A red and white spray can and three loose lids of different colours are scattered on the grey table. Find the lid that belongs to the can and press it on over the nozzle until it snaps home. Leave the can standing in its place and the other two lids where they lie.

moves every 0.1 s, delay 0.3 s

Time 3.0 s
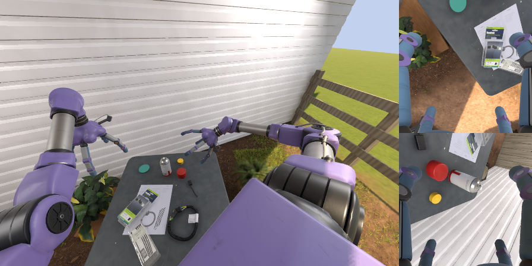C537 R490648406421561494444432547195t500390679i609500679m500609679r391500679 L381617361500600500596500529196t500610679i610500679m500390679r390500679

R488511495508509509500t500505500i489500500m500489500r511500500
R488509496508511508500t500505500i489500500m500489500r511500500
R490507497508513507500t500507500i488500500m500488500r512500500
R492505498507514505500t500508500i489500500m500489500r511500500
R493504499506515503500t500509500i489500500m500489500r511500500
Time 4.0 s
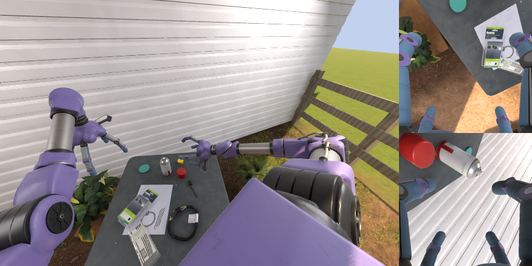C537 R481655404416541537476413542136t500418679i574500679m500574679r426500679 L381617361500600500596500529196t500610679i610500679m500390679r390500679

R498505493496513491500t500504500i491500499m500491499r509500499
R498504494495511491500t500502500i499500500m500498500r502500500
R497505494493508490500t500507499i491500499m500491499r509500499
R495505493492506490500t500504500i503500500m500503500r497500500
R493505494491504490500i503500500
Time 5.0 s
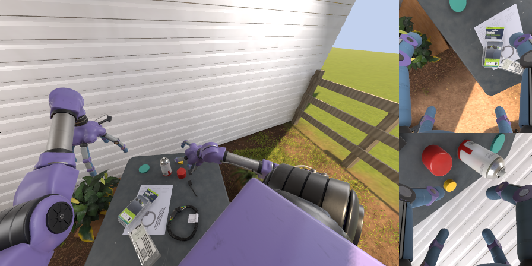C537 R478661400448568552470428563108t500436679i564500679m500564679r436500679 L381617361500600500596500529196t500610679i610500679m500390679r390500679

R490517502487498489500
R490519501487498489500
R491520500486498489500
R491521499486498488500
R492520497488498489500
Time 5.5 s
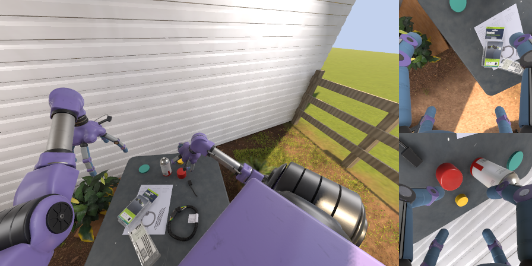C537 R474669399462586533457451576109t500436679i564500679m500564679r436500679 L381617361500600500596500529196t500610679i610500679m500390679r390500679

R493518496490498490500
R496513496492498492500
R497509497494498494500
R498505498
hold
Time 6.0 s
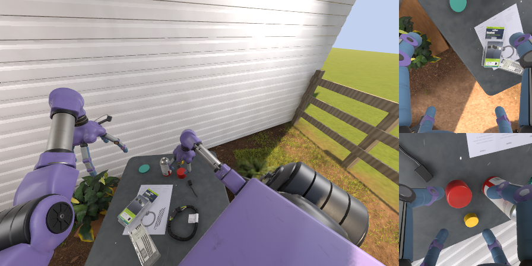C537 R470679397476596512447477582109t500436679i564500679m500564679r436500679 L381617361500600500596500529196t500610679i610500679m500390679r390500679

hold
R501505500t500504500i497500500m500497500r503500500
R502512500t500505500i495500500m500495500r505500500
R502521500t500505500
R501527500t500505500i495500500m500495500r505500500
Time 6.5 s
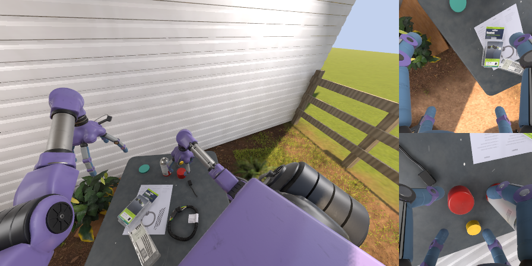C537 R469682396483598504444487582109t500436679i564500679m500564679r436500679 L381617361500600500596500529196t500610679i610500679m500390679r390500679

R500528500500500500500t500505500i495500500m500495500r505500500
R500525499t500505500i495500500m500495500r505500500
R500518499500500500500t500505500i495500500m500495500r505500500
R500511500t500505500i495500500m500495500r505500500
R500505501t500505500i495500500m500496500r504500500
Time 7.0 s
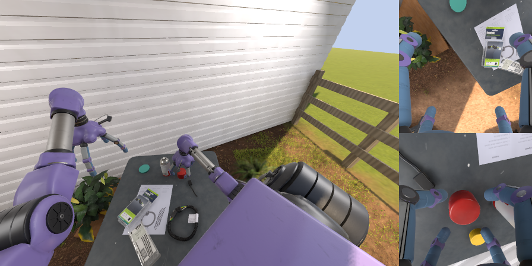C537 R469693396483598504444487582095t500444679i558500679m500558679r442500679 L381617361500600500596500529196t500610679i610500679m500390679r390500679

Rt500505500i495500500m500496500r504500500
Rt500505500i495500500m500496500r504500500
Rt500505500i495500500m500496500r504500500
Rt500505500i496500500m500496500r504500500
Rt500505500i496500500m500496500r504500500
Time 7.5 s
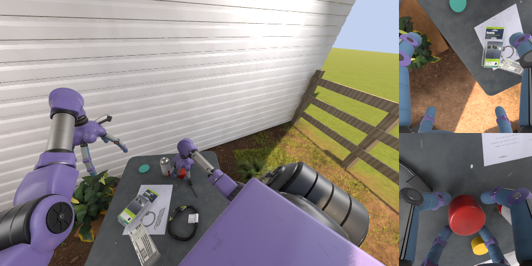C537 R469699396483598504444487582080t500452679i550500679m500551679r449500679 L381617361500600500596500529196t500610679i610500679m500390679r390500679

Rt500505500i496500500m500496500r504500500
Rt500505500i496500500m500496500r504500500
Rt500505500i496500500m500496500r504500500
Rt500500499i495500500m500501500r504500500
Rt500499499i501500500m500501500r504500500
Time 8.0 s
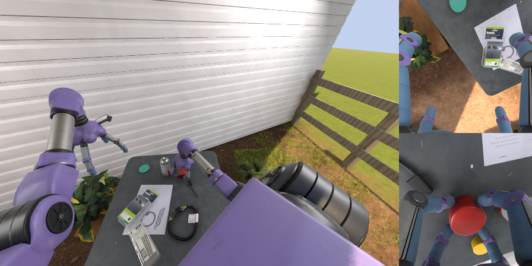C537 R469699396483598504444487582066t500460679i544500679m500545678r455500679 L381617361500600500596500529196t500610679i610500679m500390679r390500679

Ri501500500r504500501
R500499500t500503499i496500498m500496499r502500499
R500492500t500506498i490500497m500491497r506500497
R499482500t500509497i486500495m500487496r510500495
R498468500i487500496r511500496
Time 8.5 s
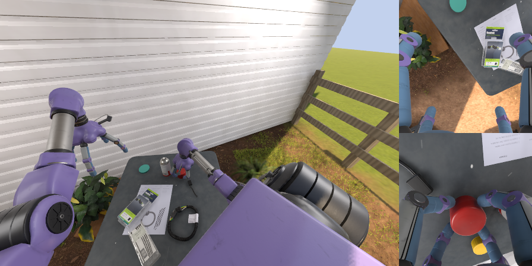C537 R469699396483598504444487582065t500461678i543500679m500545679r460500679 L381617361500600500596500529196t500610679i610500679m500390679r390500679

R496458500
R493451501m501490497
R489448502
R484448503
R478450504
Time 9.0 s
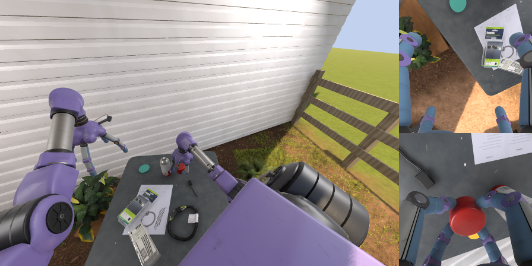C537 R468684396483598505444487582060t500463678i540500678m499542678r461500678 L381617361500600500596500529196t500610679i610500679m500390679r390500679

R470456505
R463464506
R461479505
R464492505
R474501504
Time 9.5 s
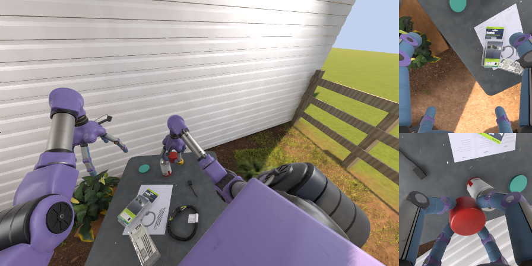C537 R456658398483598504444487582060t500463678i540500678m499542678r461500678 L381617361500600500596500529196t500610679i610500679m500390679r390500679

R483503502
R492502501
hold
Ri489499496r509501497
hold
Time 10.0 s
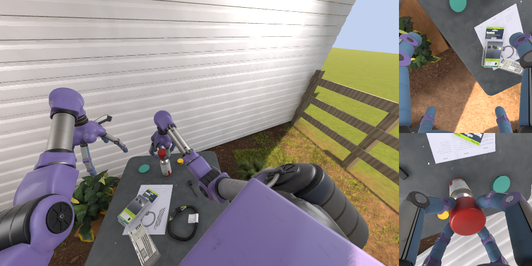C537 R442655400483599504444488582060t500463678i540500678m499542678r461500678 L381617361500600500596500529196t500610679i610500679m500390679r390500679

R500501499t500509497i486499495m501488496r511501496
R501504499t500513495i481499493m501482494r517500494
R501507499i480499492m501481493r517500493
R501512499r517500493
R500516499t500513494i480499492
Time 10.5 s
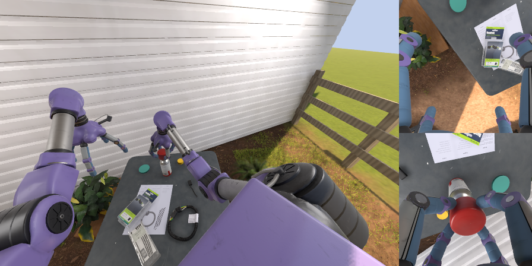C537 R442655400483598504444487582059t500464678i540500678m499542678r461500678 L381617361500600500596500529196t500610679i610500679m500390679r390500679

R500517500
R500515500
R500511499
R500507499
R500505500
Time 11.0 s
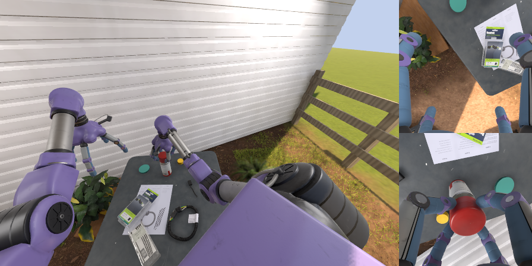C537 R442663400483599504444487582059t500463678i540500678m499542678r461500678 L381617361500600500596500529196t500610679i610500679m500390679r390500679

R500506500
R500508500
R501511499
R501515499
R502518499
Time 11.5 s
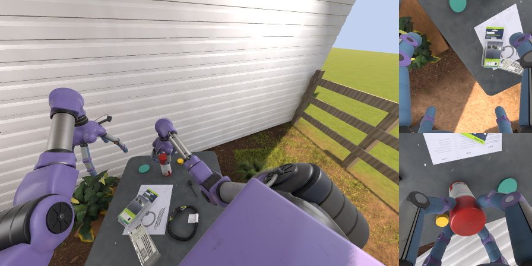C537 R442666400483598504444487582059t500463678i540500678m499542678r461500678 L381617361500600500596500529196t500610679i610500679m500390679r390500679

R501518499
hold
R501517499
R501516499
R501511500
R501506500
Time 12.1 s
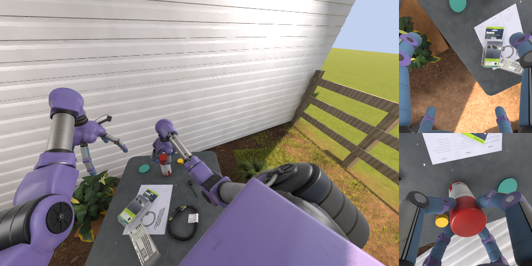C537 R442667400483598505444486582059t500464677i540500678m500543678r461500677 L381617362500600500596500529196t500610679i610500679m500390679r390500679

R500501500
R500497500
R500495500
R500495500
hold
hold
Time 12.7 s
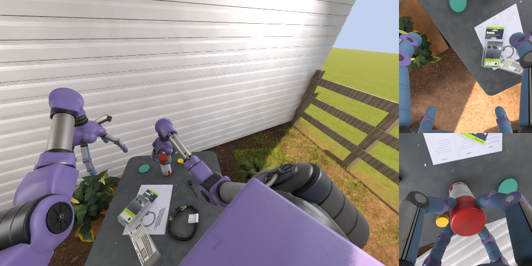C537 R443666399483599504444487582060t500463677i540500678m500543678r461500678 L381617361500600500596500529196t500610679i610500679m500390679r390500679

hold
R500500500
R500502500
R500503500
R500502500
R500501500
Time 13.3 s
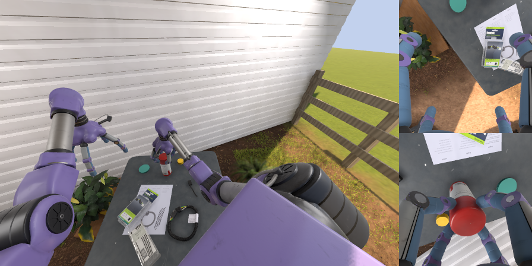C537 R443666399483599504444487582060t500463678i540500678m500543678r461500678 L381617361500600500596500529196t500610679i610500679m500390679r390500679

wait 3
Rt500510496i484500494m500485495r514500495
Rt500503499i494500499m500495499r505500499
R500500500t500499500i501500500m500501500r499500500
Rt500497500i503500500m500503500r497500500
Rt500495500i505500500m500504500r495500500
Rt500480500i517499499m500517499r482500500
Rt500478501i519500500m501522500r480500501
Ri515500500m501513500
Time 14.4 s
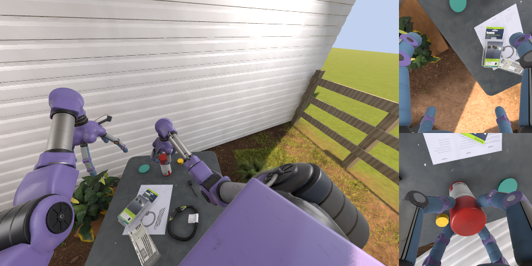C537 R442666400483598504444487582065t500461678i543500679m499546679r458500678 L381617361500600500596500529196t500610679i610500679m500390679r390500679

Rm500504500
Rm500499500
Rt500499500
hold
R500498500
R500492500501500501500
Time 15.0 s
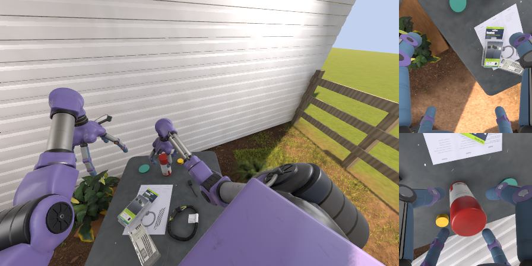C537 R442666400483598504444487582105t500438679i562500679m500563678r438500679 L381617361500600500596500529196t500610679i610500679m500390679r390500679

R501484499502500502500
R502473497504500503500
R505464494505500504500
R509459489506500504500
R513460485506500505500
R514467482505500505500
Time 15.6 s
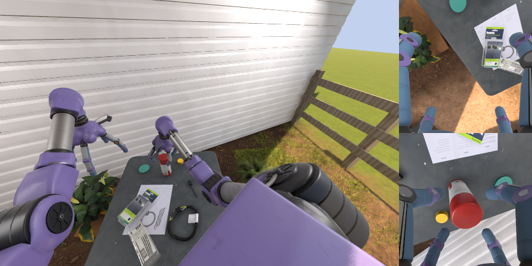C537 R443659399480598508445483582106t500438679i562500679m500563678r438500679 L381617361500600500596500529196t500610679i610500679m500390679r390500679

R515477482503500503500
R512487485502500502500
R508493490
R504498495500499500500
R501500499500499500500
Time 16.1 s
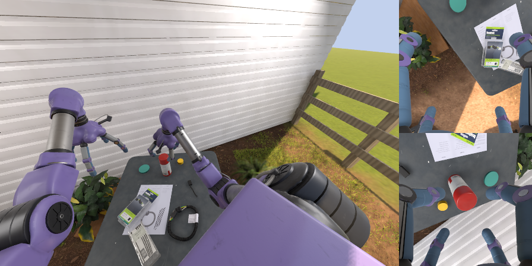C537 R449641392473594518447470579106t500438679i562500679m500563678r438500679 L381617361500600500596500529196t500610679i610500679m500390679r390500679

hold
hold
R500500500
hold
hold
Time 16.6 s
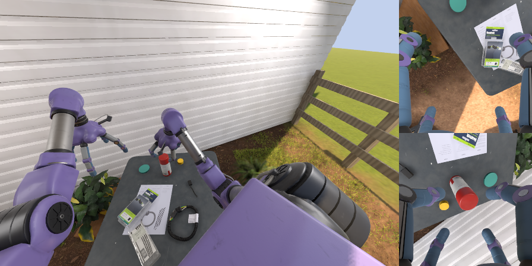C537 R451639389471594519447468578106t500438679i562500679m500563678r438500679 L381617361500600500596500529196t500610679i610500679m500390679r390500679

hold
hold
hold
hold
hold
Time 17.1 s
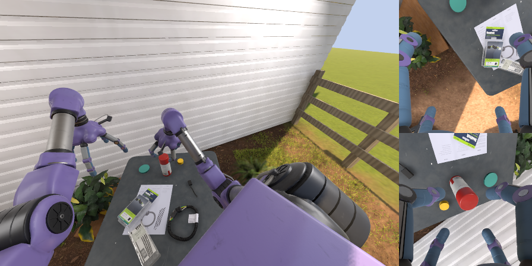C537 R451639389471594519447468578106t500438679i562500679m500563678r438500679 L381617361500600500596500529196t500610679i610500679m500390679r390500679

hold
hold
hold
hold
hold
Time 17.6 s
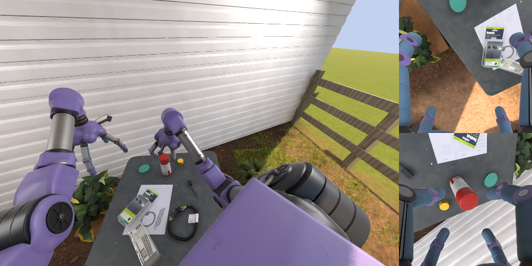C537 R451639389471594519447468578106t500438679i562500679m500563678r438500679 L381617361500600500596500529196t500610679i610500679m500390679r390500679

done
